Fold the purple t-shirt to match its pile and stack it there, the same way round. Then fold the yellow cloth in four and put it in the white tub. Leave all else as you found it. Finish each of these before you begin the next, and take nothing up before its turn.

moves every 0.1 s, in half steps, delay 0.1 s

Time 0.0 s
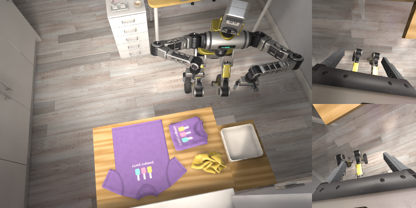C566 R548828440500600500400500501110e488785478 L634829422500600500400500501110e701784445

hold
E490505
E465517
E432534
E401549
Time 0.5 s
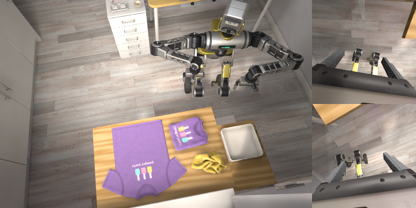C566 R548828440500600500400500501110e488785478 L634829422500600500400500501110e701784445

E385558
E386557
E406547
E440530
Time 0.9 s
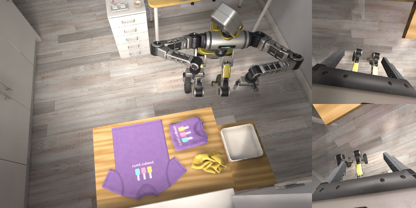C566 R548828440500600500400500501110e488785478 L634829422500600500400500501110e701784445

hold
hold
hold
hold
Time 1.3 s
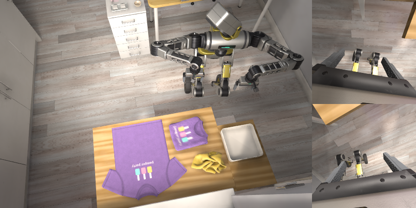C566 R548828440500600500400500501110e488785478 L634829422500600500400500501110e701784445

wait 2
E499498
E488483
E469454
E448424
E436405
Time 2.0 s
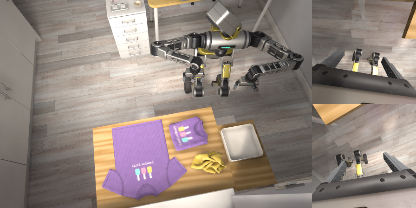C566 R548828440500600500400500501110e488785478 L634829422500600500400500501110e701784445

E438408
E454432
hold
hold
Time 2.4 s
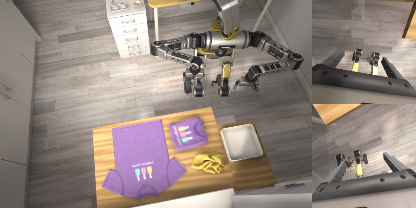C566 R548828440500600500400500501110e488785478 L634829422500600500400500501110e701784445

hold
hold
hold
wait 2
E508503
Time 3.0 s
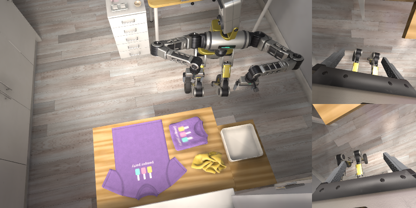C566 R548828440500600500400500501110e488785478 L634829422500600500400500501110e701784445

E528510
E558521
E589532
E617542
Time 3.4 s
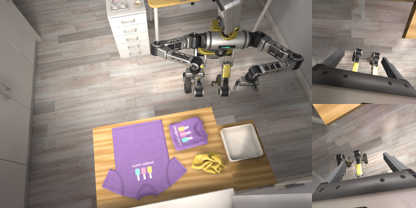C566 R548828440500600500400500501110e488785478 L634829422500600500400500501110e701784445

E639550
E651555
E654556
E646553
